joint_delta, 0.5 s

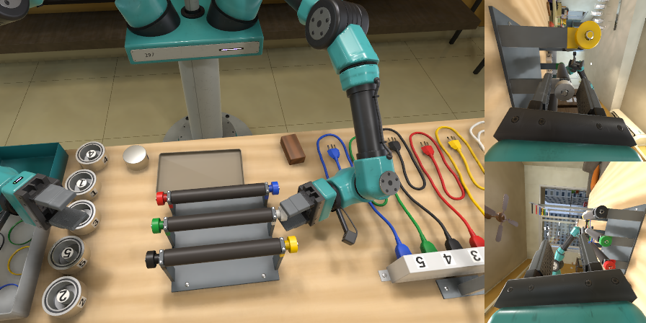R joints 16 61 54 83 76 134, 822 -244 211, 43 90 11, 26 0 -97, 44. L joints 13 74 43 79 77 140, 834 166 101, 32 -95 5, -16 0 99, 44. Camera 1096 19 714, -56 9 -83, 14 99 2

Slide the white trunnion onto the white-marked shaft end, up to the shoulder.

L519493495490518508500
